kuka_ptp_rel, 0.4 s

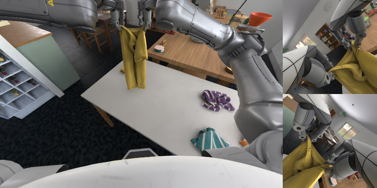R joints 78 46 -44 125 45 -95 59, 640 -66 1248, 37 -1 -93, 87 35 35, 0, tips 18 46 133, 26 60 136, 7 60 136, -11 54 131. L joints 106 60 -82 126 53 -69 79, 640 51 1249, 37 0 -93, -87 35 -35, 0, tips 18 -47 132, 24 -61 135, 6 -60 135, -11 -57 131. Torso joints 722. Base. Camera 130 -6 1412, 60 -5 -80, -9 -100 0

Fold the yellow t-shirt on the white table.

R: PTP_REL {A1 0.17, A2 -0.38, A3 -0.33, A4 -0.55, A5 -0.18, A6 0.11, A7 -0.11}
L: PTP_REL {A1 -0.31, A2 0.26, A3 -0.04, A4 -0.21, A5 -0.09, A6 0.44, A7 -0.27}
SET_base({forward 13.1, left 26.2, turn_left -1.66})
